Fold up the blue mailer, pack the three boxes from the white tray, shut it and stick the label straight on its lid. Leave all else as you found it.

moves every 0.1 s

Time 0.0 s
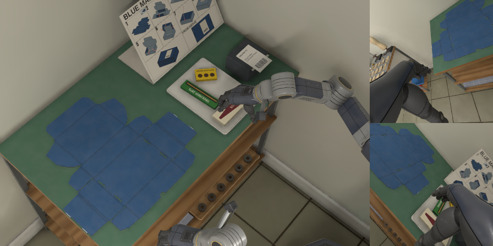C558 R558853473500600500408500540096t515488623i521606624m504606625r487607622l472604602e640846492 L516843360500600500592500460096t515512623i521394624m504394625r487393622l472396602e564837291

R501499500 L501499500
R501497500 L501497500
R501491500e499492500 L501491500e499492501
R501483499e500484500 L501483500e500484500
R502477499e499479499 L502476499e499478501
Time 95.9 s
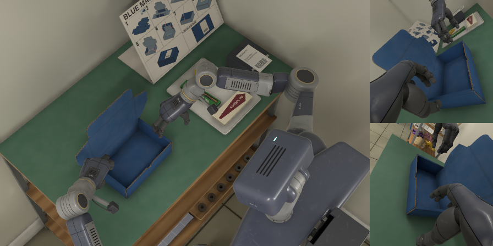C558 R509870469496600498409495458086t515496624i524598626m506597625r490541569l478539559e607828484 L453863422502593537473536411036t515478624i523428625m506428625r490460568l479461560e466861319

R551499502499524499500r500500498e560490486 L486469468516480497500r500500498
R550501510499523498500r500500498 L489471464516480497500
R547503520499523498500 L494469463516480497500e534523475
R544505529500523498500r500500498 L500469464516480497500e536522480
R540506535500523499500 L504469465516480497500
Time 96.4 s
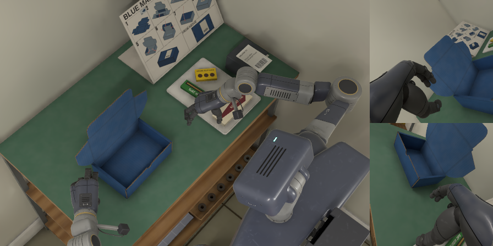C558 R534871479497600499400497501086t515496624i524598626m506597625r490541567l478539559e637824473 L449846404487577562509563423036t515478624i523428625m506428625r490460567l479461560e483873304

R537507538500523499500 L506471468515482497500
R535508540500523498500r500499499e524497481 L505482481509489498500
R533508541500524498500e517494485 L502494494
R532509541501524498500e514494487
R531511540501523498500e510497490
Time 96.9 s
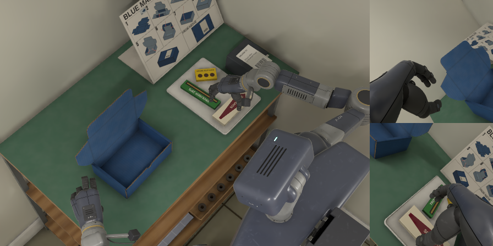C558 R553876501499600500411499545086t515496624i524598626m506597625r490540566l478539559e649823463 L450839397480570568520571433036t515478624i523428625m506428625r490460567l479461560e493880303

R528518535501523499500e506501493 L500500499
R523524528500522499500
R513516515500513499500
R504505504501504499500
hold
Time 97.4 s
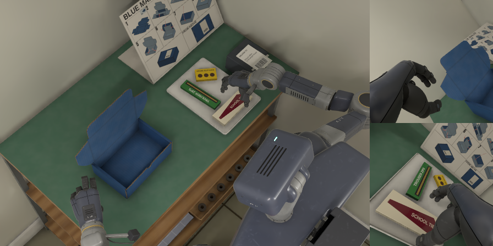C558 R561884511500600500425500566086t515496624i524598626m506597625r490540566l478539559e651825460 L450839397481571568520571432036t515478624i523428625m506428625r490460567l479461560e493879303

hold
hold
hold
R500499499 L501499498
R500498498
L501500498
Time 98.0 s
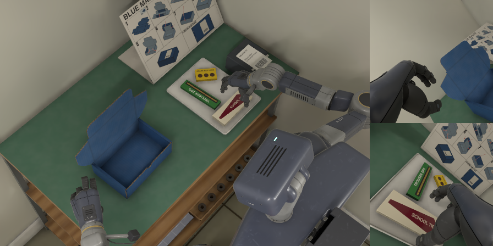C558 R561883511501600500424500565086t515496624i524598626m506597625r490540566l478539559e651824460 L450839397481571568520571432036t515478624i523428625m506428625r490460567l479461560e493879302

L501500499
hold
hold
R500515500t500506500i500496500m500495500
R499529501
R499526500t500505500i500496500m500495500
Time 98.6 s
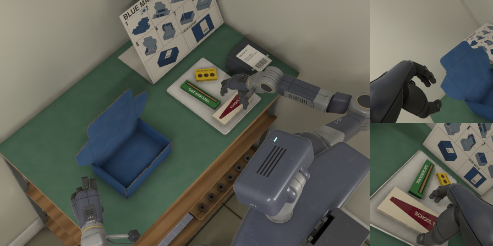C558 R561889511501600500424501565078t515501624i524594626m506594625r490540566l478539559e651828461 L450839397481571568520571432036t515478624i523428625m506428625r490460567l479461560e493880302

R500515500t500505500i500496500m500495500e499507500
R501506499t500505500i500496500m500495500e500501500
Rt500505500i500496500m500495500
R501500499t500505500i500496500m500495500
Rt500505500i500496500m500495500
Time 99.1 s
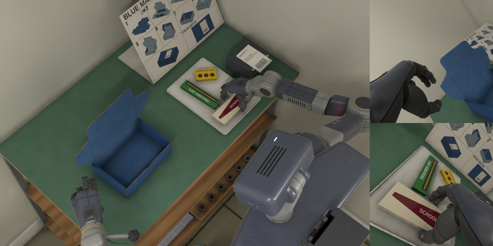C558 R561894511501600500424500565065t515507624i524588626m506587625r490540566l478539559e650830461 L450839397481571568520571432036t515478624i523428625m506428625r490460567l479461560e493880302

Rt500504500i500496500m500495500
Rt500504500i500496500m500495500
Rt500504500i500496500m500495500
Rt500499500i500495500m500499500
Ri500495500
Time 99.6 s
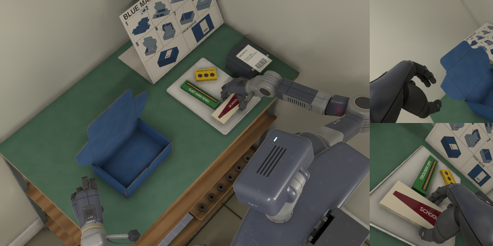C558 R561894512500600500424500565056t515511624i524582626m506582625r490540566l478539559e650830461 L450839397481571568520571432036t515478624i523428625m506428625r490460567l479461560e493879303

Ri500499500
Rt500507500m500497500l501500500
Rt501513499i500497499m500495499r500500497l501500498
Rt501516498i499493499m500493498
Rm500492499l501500497
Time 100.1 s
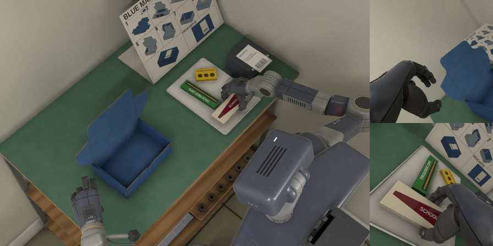C558 R561894511501600500424500565053t515513624i524581625m506581625r490540563l479540557e650830461 L450839397481571568520571432036t515478624i523428625m506428625r490460567l479461560e493880303

Rt500514499i499491500m500491499r500500497
Rl501501498
R500498499r500500497l500500498
R501490499r500501497l500500498
R500479498
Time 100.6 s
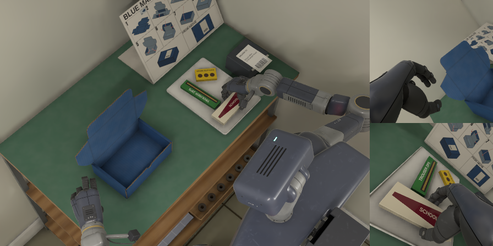C558 R561891511501600500424500566053t515512625i523580626m506580625r490540559l479540554e651830461 L450839397481571568520571432036t515478624i523428625m506428625r490460567l479461560e493880303

R498465491t501516498r500501497l500501498
R495454483e503473500
R485456476e498472505
R474466472i500493499r500501499l500501498e490478512
R464477470499499500500e478484521
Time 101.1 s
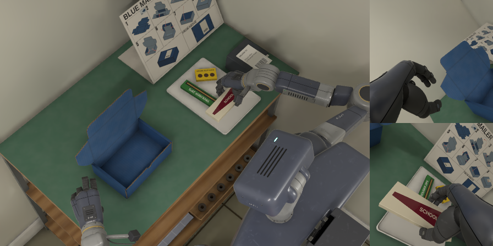C558 R552871501500600500424500565053t515512625i524580626m506580625r490541557l478541551e650818463 L450839397480571568520571432036t515478624i523428625m506428625r490460567l479461560e493879302

R459486469e470488526
R457491469500499500500t501515498r500501499e463492528
R456495469e459493528
R455497469e453496527
R455498470e449495524
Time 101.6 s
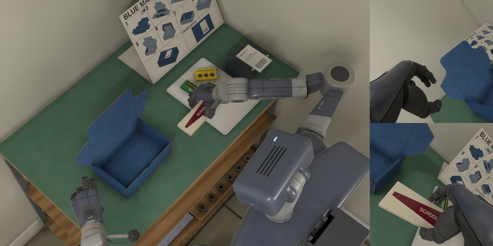C558 R528868484500600500423500564053t515512624i524580626m506580625r490542556l478542551e629813478 L450839397480571568520571432036t515478624i523428625m506428625r490460567l479461560e493879303

R455498470500499501500e447497520
R456499470e444498515
R456500470500499500500e442499511
R456500470e440501506
R455500470e441499501
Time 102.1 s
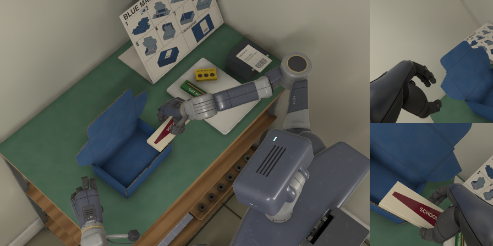C558 R503868469501600500423500563053t515512624i524580626m506580625r490542556l478542551e598812485 L450839397481571568520571432036t515478624i523428625m506428625r490460567l479461560e493879302

R456502470e442501496
R457504470500499500500e443505491
R457506469e447505488
R457508469e449505484
R461508471e455506482
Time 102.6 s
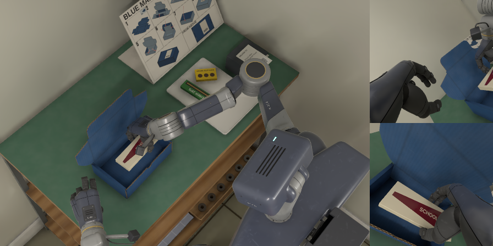C558 R478871453501600500422501563053t515512624i524580626m506580625r490542556l478542551e568813480 L450839397481571568520571432036t515478624i523428625m506428625r490460567l479461560e493879303

R477505482
R493501494
hold
R503499501500499501500
R502499501
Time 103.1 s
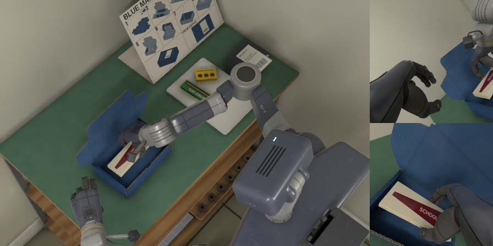C558 R474872450500600500422500562053t515512624i524580625m506580625r490542556l478542551e561814477 L450839397481571568520571432036t515478624i523428625m506428625r490460567l479461560e493879302

hold
R501502500
R502516503
R503532506
R503540507e502519501
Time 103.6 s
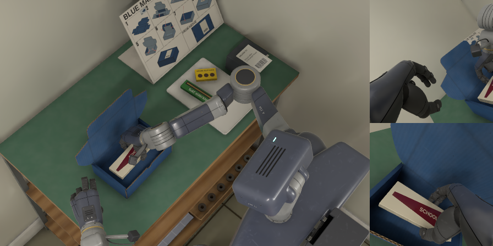C558 R474882451501600500422501562053t515512624i524580625m506580625r490542556l478542551e561819478 L450839397481571568520571432036t515478624i523428625m506428625r490460567l479461560e493879302

R503539507
R503530504
R502519501
R501508500
hold
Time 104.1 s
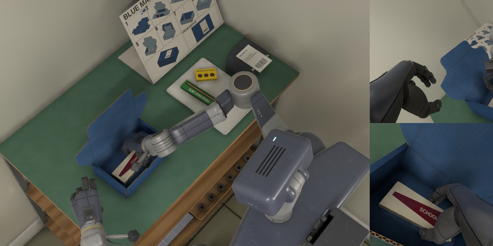C558 R475894453500600500422500562053t515512624i524580625m506580625r490542556l478542551e562826478 L450839397481571568520571432036t515478624i523428625m506428625r490460567l479461560e493879302

R501499500
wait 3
R502499500
Rt502515498r500501500
hold
hold
Rt500508500i499496500m500496500
Rt499500500i500499500m500499500r500499500
Rt499498500i500501500m500501500
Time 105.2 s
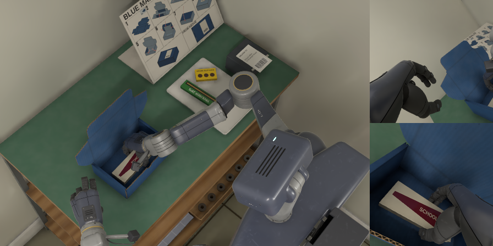C558 R475894453500600500422500562055t515511625i524580626m506581626r490543556l478542551e562826478 L450839397481571568520571432036t515478624i523428625m506428625r490460567l479461560e493879303

Rt500498500i500503500m500503500
Rt500497500i500504500m500504500
Rt500493500i500508500m500508500r500499502l500499501
Rt500493500i500509500m500508500l501498505
Ri500506500r500499506l500499504
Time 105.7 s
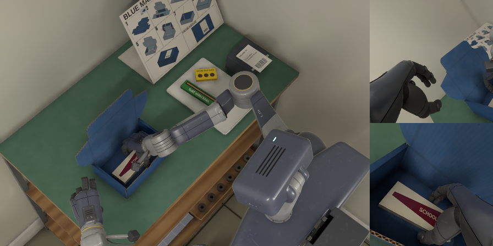C558 R475894453500600500422500562072t515503625i524590626m507590626r490541558l478540553e562826478 L450839397481571568520571432036t515478624i523428625m506428625r490460567l479461560e493879303

Rr500499504l501498504
Rl501499504
Rr500500502l501499504
hold
R501499500r500500502
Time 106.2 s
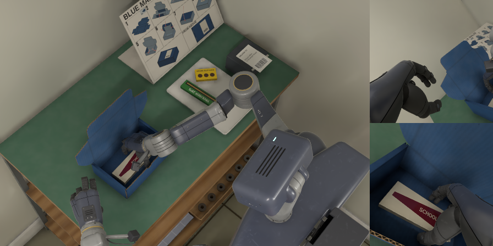C558 R475894453500600500422500562074t515502624i524591626m507591626r490540563l479539559e562826478 L450839397481571568520571432036t515478624i523428625m506428625r490460567l479461560e493879303

R501497500r500500502
R501496500
Rr500500502l500500501
hold
hold
R503478499500492500500t500501500i500501500e506485504
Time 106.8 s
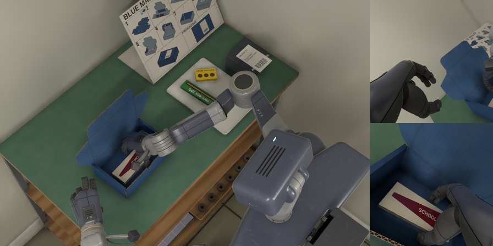C558 R475893453500600500422500562074t515502624i524591626m507591626r491540566l479539560e562826478 L450839397481571568520571432036t515478624i523428625m506428625r490460567l479461560e493879303

R505457499500483500500t500509500i500497500m500496499r500500499l500501499e517473510
R511452505500479500500t500503500i500498500m500497500r499500500l500501500e528473512
R517458513500478500500t500506500i500497500m500496500l500500499e537479513
R524469525500479500500t500498500m500500501r500500501l501500500e545489513
R529481534499479500500m500501500e550497511
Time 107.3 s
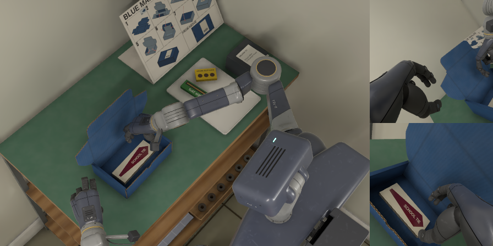C558 R482872459501600501405500530065t515508625i524588626m507587626r490540566l479539559e579814484 L450839397481571568520571432036t515478624i523428625m506428625r490460567l479461560e493880302

R531491538499479501500m500501500
R532496539500479501500
R532499539500478500500
R531501540500478500500
R531503540500479500500e523521497
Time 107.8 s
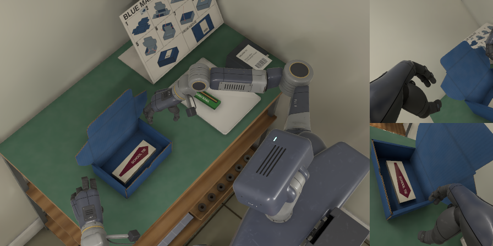C558 R499869480500600500400500491068t515505625i524588626m507588626r490540566l479539559e603822485 L450839397481571568520571432036t515478624i523428625m506428625r490460567l479461560e493880302

R531504539500479500500e515517497
R531505539501478500500e507513498
R530507539501478500500e500511499
R530507539500478500500e493507500
R530508539500479499500e487502501
